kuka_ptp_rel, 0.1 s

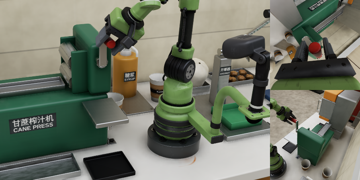R joints -30 -11 111 -64 82 116, 244 17 1247, 50 -42 -76, 84 -1 55, 44. Camera 620 1112 1662, -35 -83 -43, -93 37 4

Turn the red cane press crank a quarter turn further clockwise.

GRIP(20.7)
